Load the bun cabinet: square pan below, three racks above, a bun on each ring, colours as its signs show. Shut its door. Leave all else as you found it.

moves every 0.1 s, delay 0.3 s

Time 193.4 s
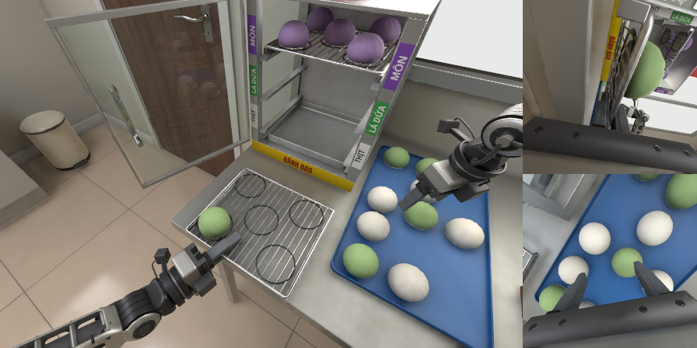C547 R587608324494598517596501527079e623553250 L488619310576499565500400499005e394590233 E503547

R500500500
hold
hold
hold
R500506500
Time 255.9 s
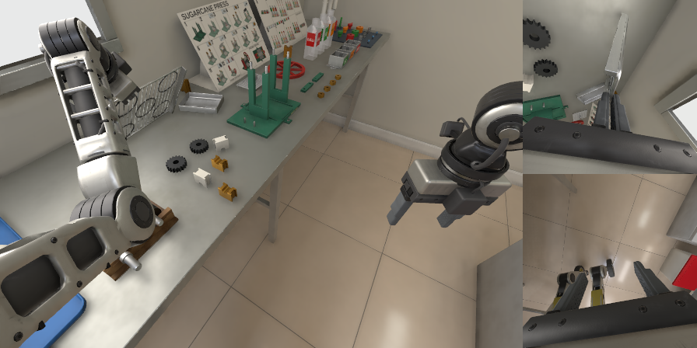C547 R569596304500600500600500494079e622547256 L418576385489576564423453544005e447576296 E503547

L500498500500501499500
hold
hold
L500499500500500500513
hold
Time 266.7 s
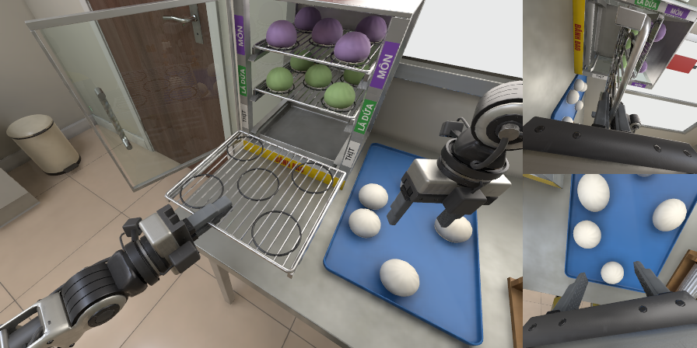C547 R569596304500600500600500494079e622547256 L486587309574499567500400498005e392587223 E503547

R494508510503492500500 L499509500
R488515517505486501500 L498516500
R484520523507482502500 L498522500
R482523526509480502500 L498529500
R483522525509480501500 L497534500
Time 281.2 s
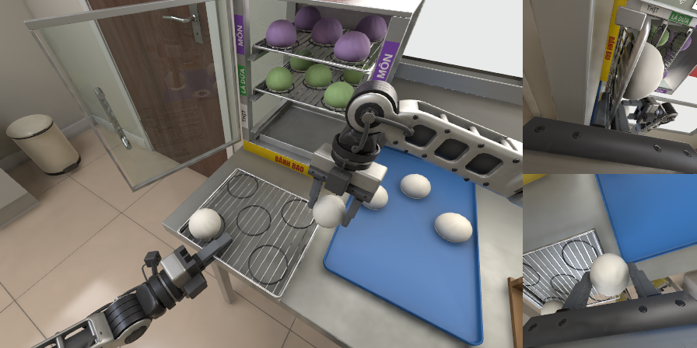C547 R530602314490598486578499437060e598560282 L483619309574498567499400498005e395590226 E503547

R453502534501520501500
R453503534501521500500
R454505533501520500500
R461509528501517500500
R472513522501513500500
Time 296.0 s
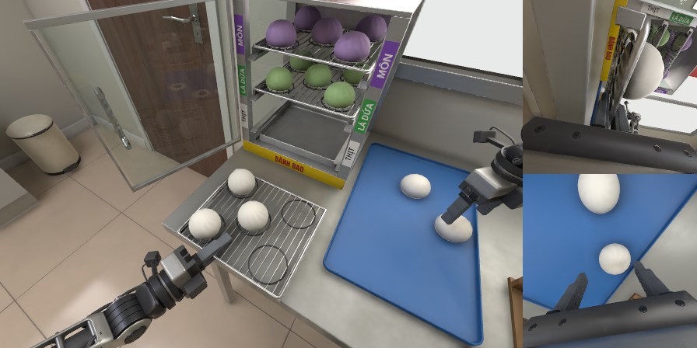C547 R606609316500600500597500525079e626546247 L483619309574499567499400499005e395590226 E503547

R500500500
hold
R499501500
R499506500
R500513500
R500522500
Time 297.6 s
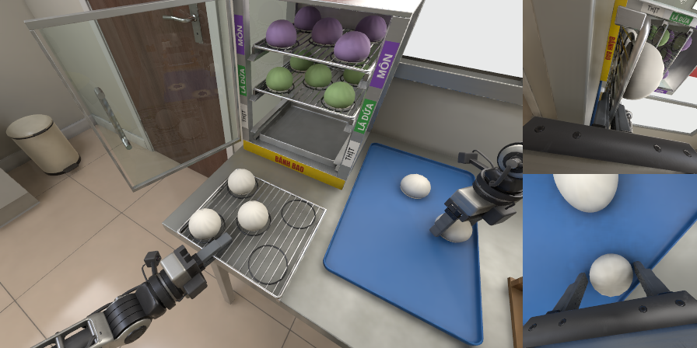C547 R608624316500600500597500526079e624550249 L483619309574499567499400499005e395590226 E503547

hold
R499501500
R499502500
R500502499
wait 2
R500500500500500501497
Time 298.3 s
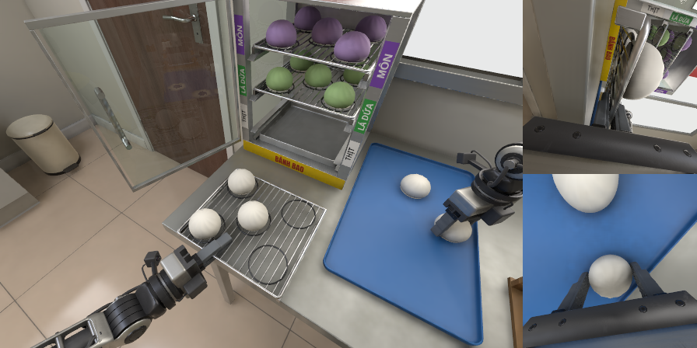C547 R607624317500600500597500526069e624550249 L483619309574499567499400499005e395590226 E503547

hold
R500500500500500500500
R500500500500500499496
hold
hold
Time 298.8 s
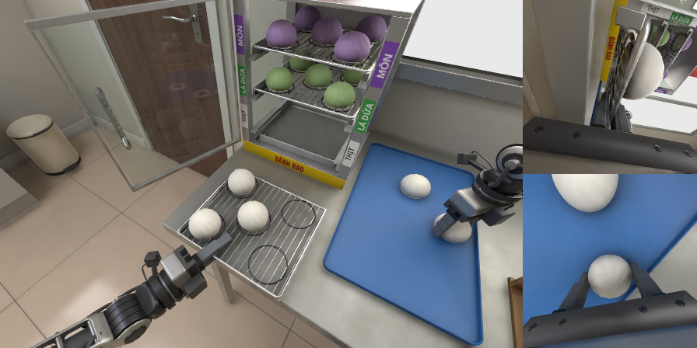C547 R607624316499600500597501526067e624550249 L483619309574499567499400498005e395590226 E503547

R500500500500500501495
hold
R500500500500500500500
hold
hold
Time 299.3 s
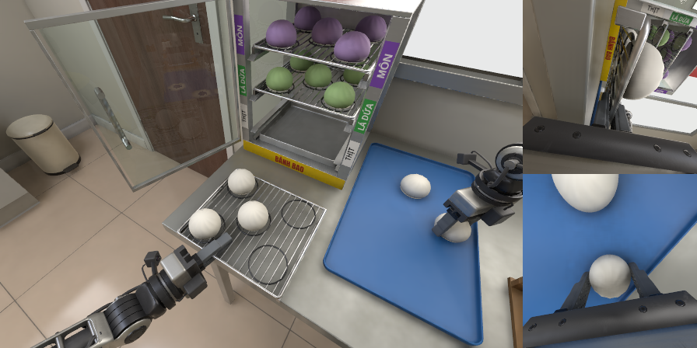C547 R607624316499600500597501526063e624550249 L483619309574499567499400499005e395590226 E503547

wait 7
R500500499
hold
hold
hold
R501492499
R501483499
R496472499500499500500
R489465498500497500500
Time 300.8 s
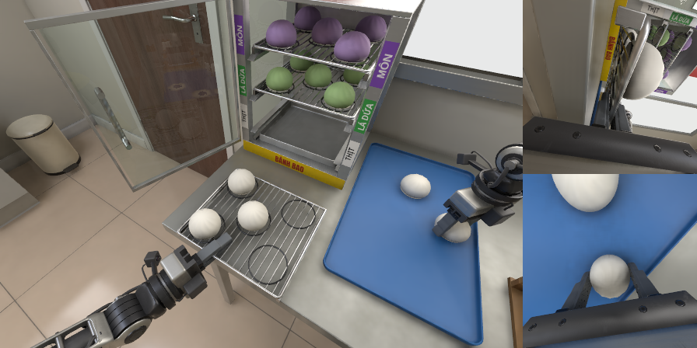C547 R607624316500600500597500526061e624550249 L483619309574499567499400499005e395590226 E503547

R477465495500493500500e502488500
R464471492500489500500
R454479490500487500500
R448487489500485500500
R445493489500484500500
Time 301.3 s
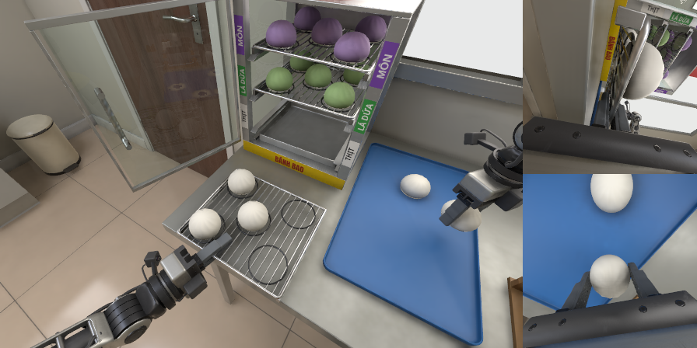C547 R600608315500600500594500533061e625546247 L483619309574499567499400498005e395590226 E503547

R444497488500484500500
R443499487499484500500
R443500488499484501500
R443500488500484501500
R444500488500484500500e474511535
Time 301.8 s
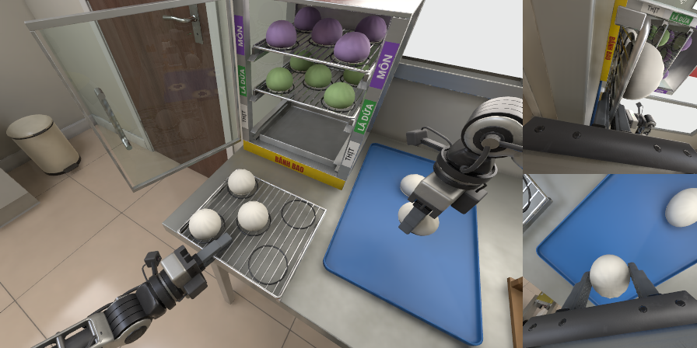C547 R571603309501600500581499559061e622548255 L483619309574499567499400498005e395590226 E503547

R444500488500484500500e469509537
R444500488500484500500
R444500487500484500500
R444500487500484501500
R444502488500484501500
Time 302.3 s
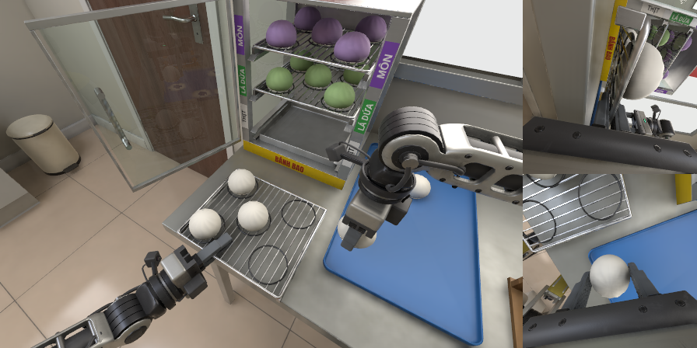C547 R543603303500600500562500579061e609555274 L483619309574499567499400499005e395590226 E503547

R446504489500485500500
R455508490500487500500
R466512492500490501500
R480514495500495501500
R491512498500498501500
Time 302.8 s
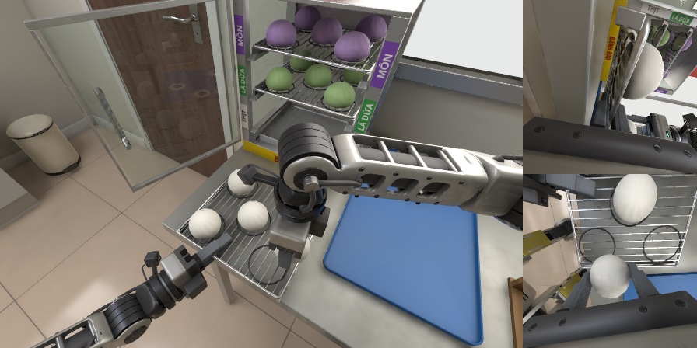C547 R510604296501600500533500594061e583560291 L483619309574499567499400499005e395590226 E503547

hold
R500501500500500500500
hold
hold
R501503500
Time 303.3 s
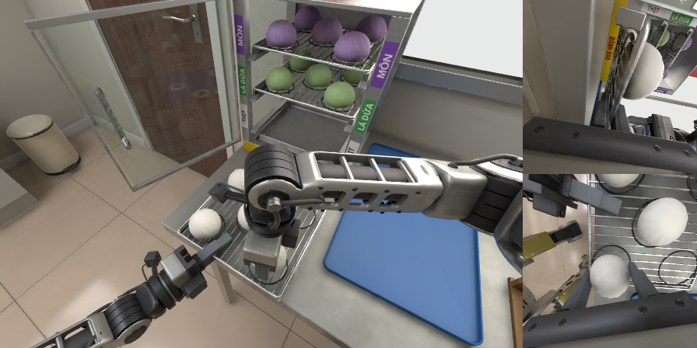C547 R502610294500600500526500597061e574563293 L483619309574499567499400498005e395590226 E503547

R501508500
R500513501
R500515501
R500513500
R500510500500500500518
R500505500
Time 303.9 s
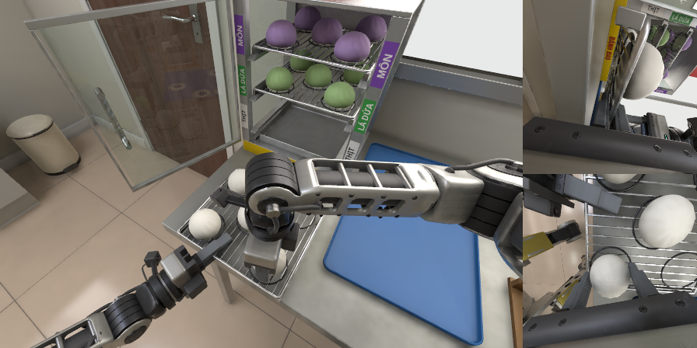C547 R502614295500600500526500597061e574564292 L483619309574499567499400499005e395590226 E503547

hold
hold
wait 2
R500490500
R502480500
R512473502500503500500
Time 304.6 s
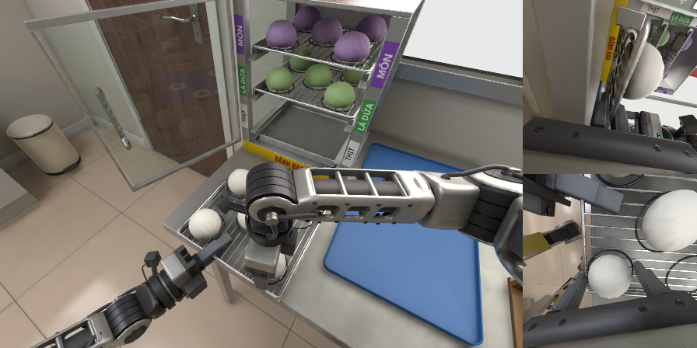C547 R502618295500600500526500597079e574566291 L483619309574499567500400498005e395590226 E503547

R525473504500507500500
R540481506500511500500
R552492509499514500500
R557498512499515500500
R557500514500515500500
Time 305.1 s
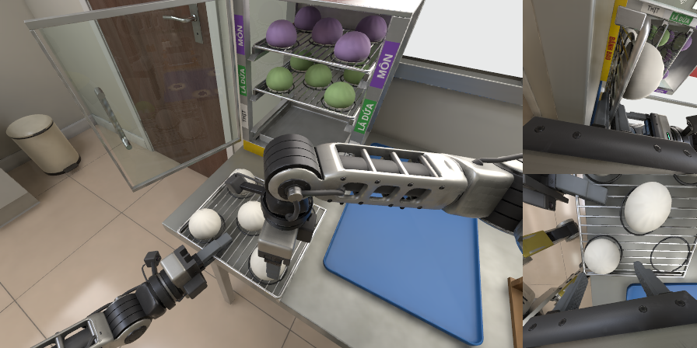C547 R510606296500600500533500594079e579561292 L483619309574499567500400498005e395590226 E503547

R555500517500516500500
R555500520500516499500
R554500523500515499500
R553501525500515500500
R552500528500516500500
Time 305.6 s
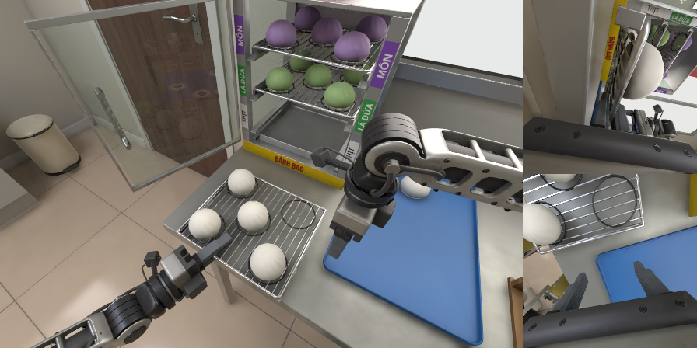C547 R541605304499600500559501581079e605556277 L483619309574499567500400498005e395590226 E503547

R551500530500516499500
R549500533500515499500
R547500535500515500500
R545501537501516500500
R543502539501516499500
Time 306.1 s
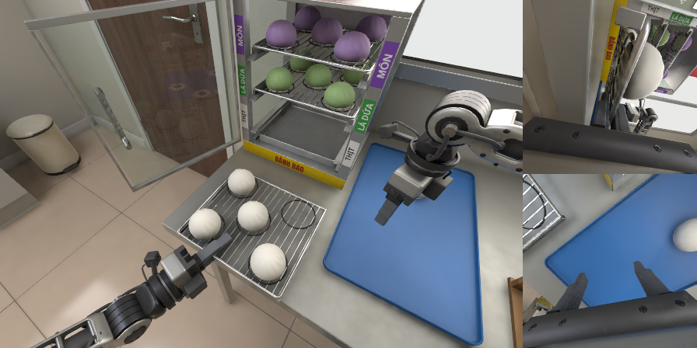C547 R569605318500600499580501560079e617551265 L483619309574499567500400498005e395590226 E503547

R539506540501515499500
R535510538501513499500
R526511530500510499500
R516509521500507499500
R507506511
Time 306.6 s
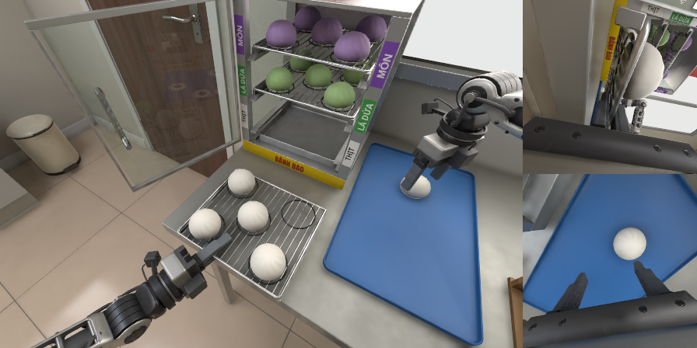C547 R593607339499600499594501534079e614551268 L483619309574499567500400498005e395590226 E503547

R502502503501501500500
hold
hold
R499500500
hold
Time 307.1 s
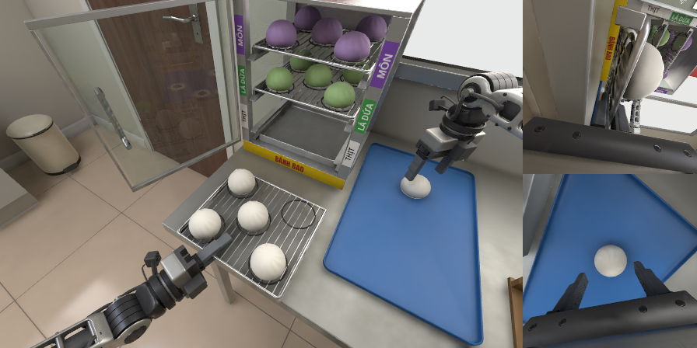C547 R600610346499600499597501525079e609552275 L483619309574499567500400498005e395590226 E503547

R500503500
R500509501
R500518501
R499526501
R499527501501500499500
R500521501
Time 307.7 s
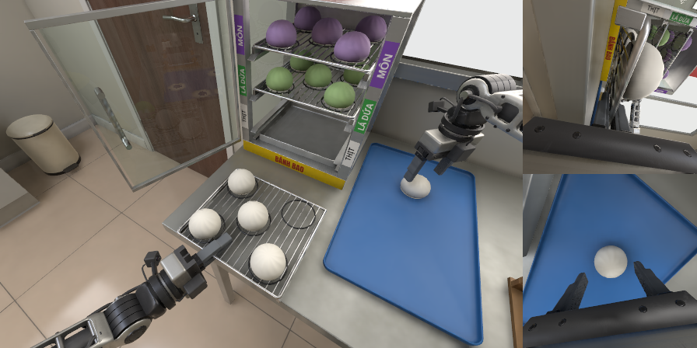C547 R600612346499600500597501525079e609552275 L483619309574499567500400498005e395590226 E503547

R500512500
R500505500
hold
hold
R500500500500500500490
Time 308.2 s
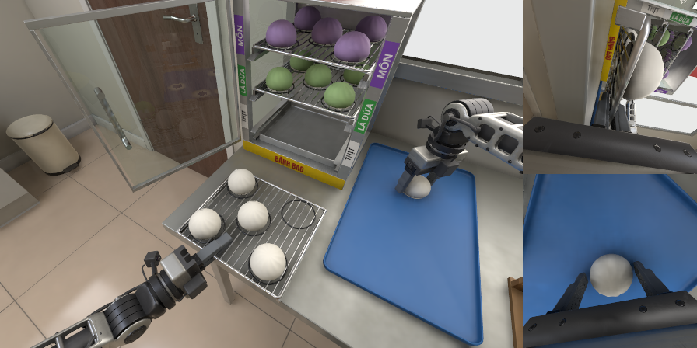C547 R600624347500600500597500525079e606557276 L483619309574499567500400498005e395590226 E503547

hold
hold
hold
R500499499500500500497
hold
hold
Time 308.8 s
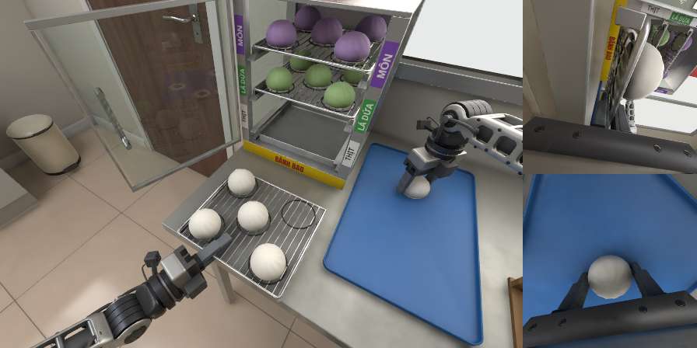C547 R600624347500600500597500526069e606557276 L483619309574499567500400498005e395590226 E503547

R500500500500500500496
hold
hold
R500499500500500500495
hold
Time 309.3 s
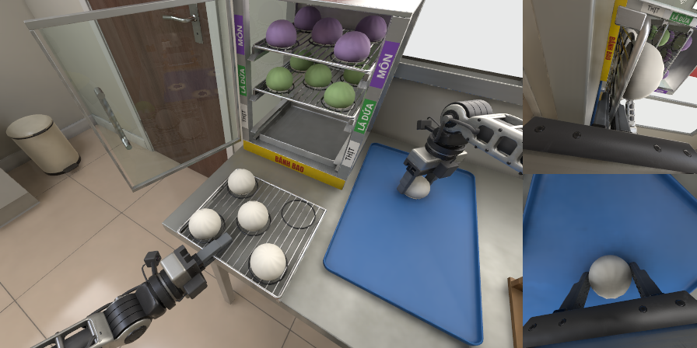C547 R600624347500600500597500526065e606557276 L483619309574499567500400498005e395590226 E503547

hold
R500500500
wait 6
R500492499
R500483499
R498472496
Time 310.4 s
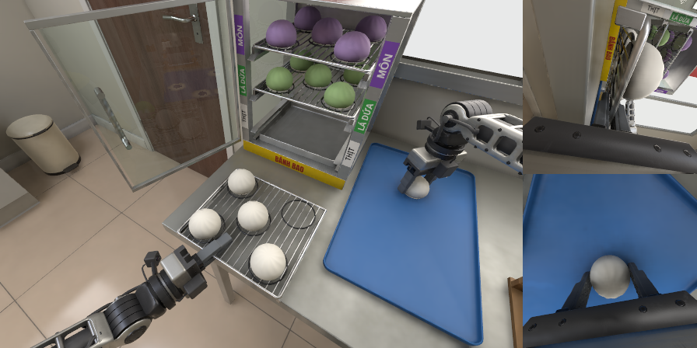C547 R600624347500600500597500526060e606557276 L483619309574499567500400498005e395590226 E503547

R494465489
R488464479
R480469469
R472478462
R466487458499500501500
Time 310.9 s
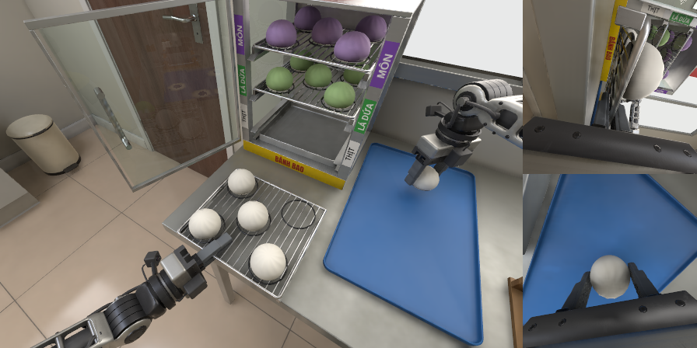C547 R598611343500600501597499526060e610553273 L483619309574499567500400498005e395590226 E503547

R461494458
R457497461
R452499468e498501503
R448500475
R444501483
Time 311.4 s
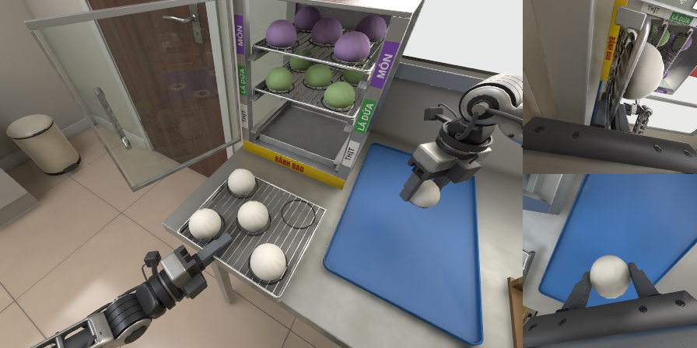C547 R580602323500600501597500526060e619549262 L483619309574499567500400498005e395590226 E503547

R443501490
R443500500
R443500508
R444502514
R448504518
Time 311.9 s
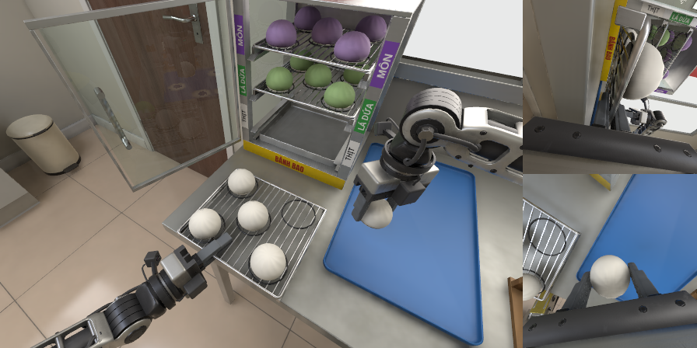C547 R551602313500600500597500526060e612553270 L483619309574499567500400498005e395590226 E503547

R457508518
R468512516
R482513510
R493512504
R499507501
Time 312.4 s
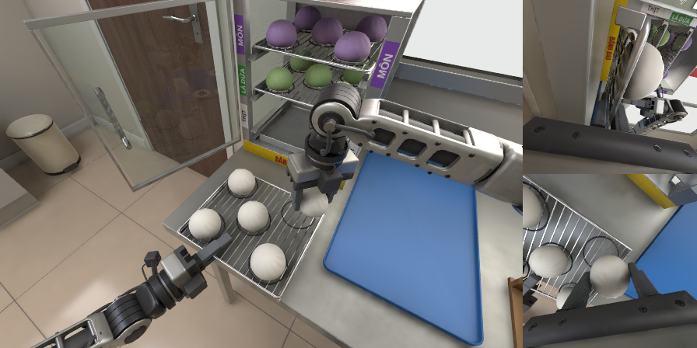C547 R524605321500600499597500526060e590558288 L483619309574499567500400498005e395590226 E503547

hold
R500500500
hold
R500500500
R500503500
R500508500
R500513501
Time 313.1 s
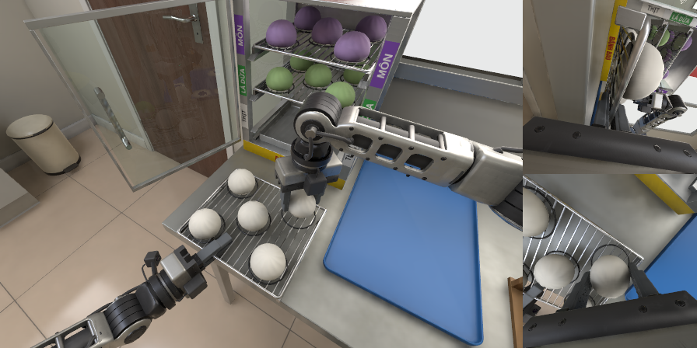C547 R521609323500600500597500526060e585560290 L483619309574499567500400498005e395590226 E503547

R500516501
R499514500
R499510500500500500518
hold
R500501500
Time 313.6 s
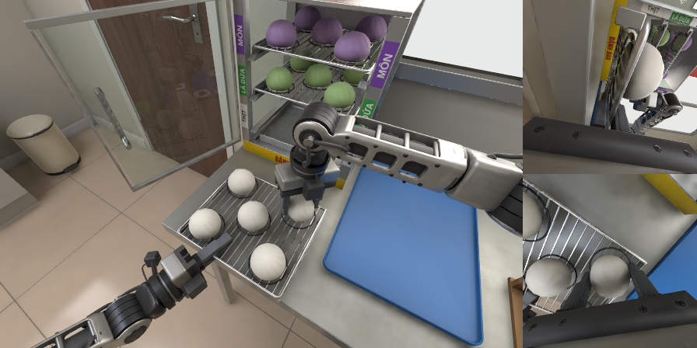C547 R521615324500600500597500526060e584562289 L483619309574499567500400498005e395590226 E503547

hold
hold
hold
R500492500
R501482499
R507471497501501500500
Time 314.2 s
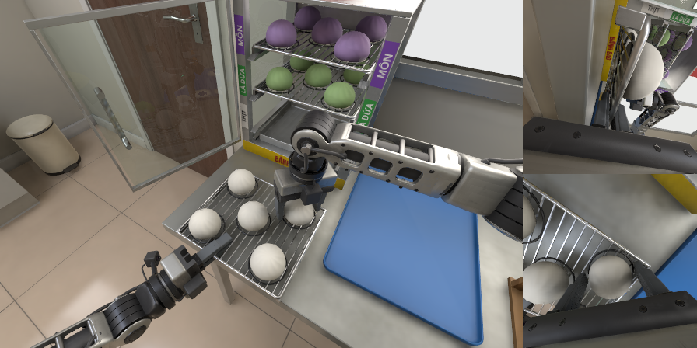C547 R520617324500600500597500526078e584563289 L483619309574499567500400499005e395590226 E503547

R514464494500502499500 L500497500
R525464490500505500500 L501494503
R535470486500507500500 L502490507
R544481482500508500500 L505482514
R549490480499509500500 L507477519501499498500
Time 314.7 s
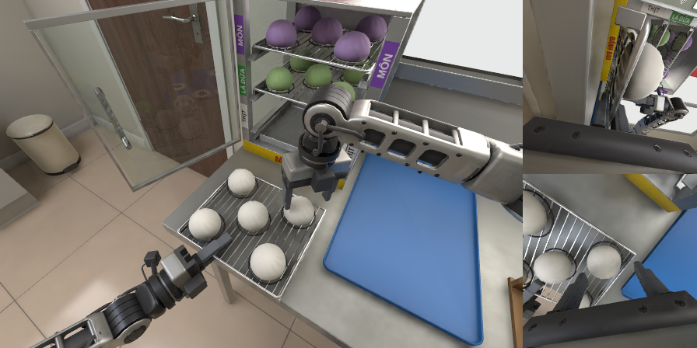C547 R525604322500600500597500523078e587558290 L483619309574499567500400499005e395590226 E503547

R551496479499509499500 L508470525
R551499479499510499500 L509468527
R549500480500509500500 L508469526
R545500482500508500500 L508475521
R534500486499507500500 L506482515
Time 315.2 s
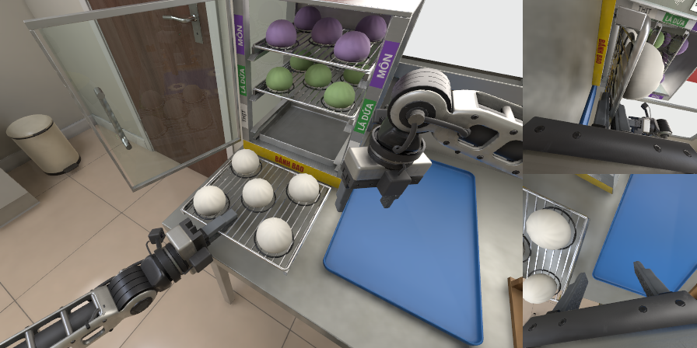C547 R550596312500600501600500507078e608553276 L486608319573500568500400499005e396591231 E503547

R521500492499504500500 L504489510
R510500496500502499500 L501494505
L500497501
R500500499500500500500
R500500500
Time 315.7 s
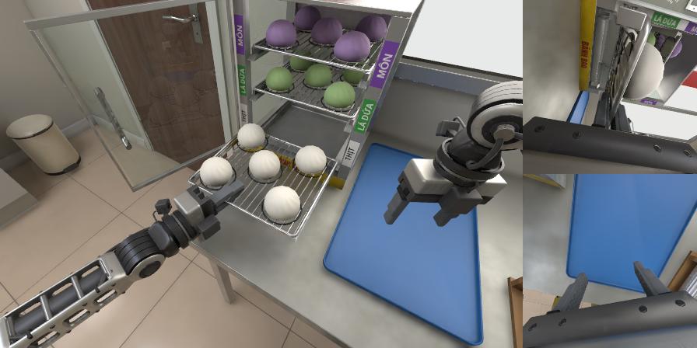C547 R568596304500600500600500495078e621548257 L489598328573499568500400499005e398593240 E503547

hold
L501498501502500498500
L503499505
L506499512503500498500
L512499521
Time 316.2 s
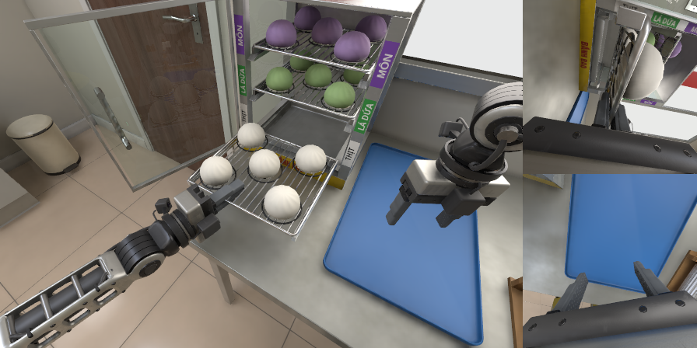C547 R569596304500600500600500494078e622548256 L489598329573499568499400499005e398593240 E503547

L518498529502501498500
L520498533
L520498534
L520498533
L521497533
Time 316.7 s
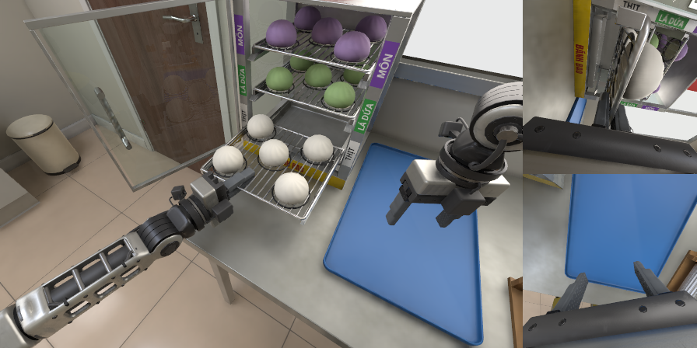C547 R569596304500600500600500494078e622548256 L496599339574497567498400497005e403594250 E503547

L521498534
L520498534
L520498534
L520497534
L521498534
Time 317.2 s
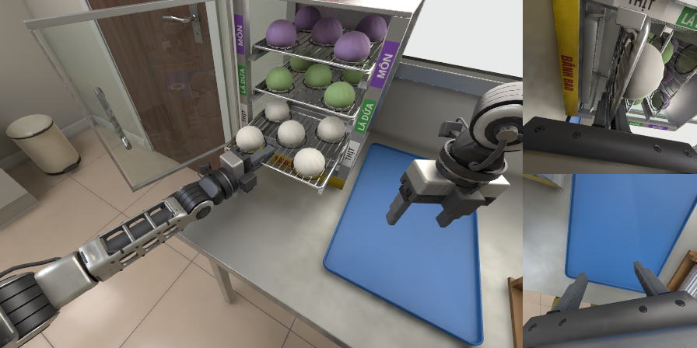C547 R569596304500600500600500494078e622548256 L508599358574497567498400497005e415594268 E503547

L520498533
L518498530
L515499526
L513500521500499499500
L510501517
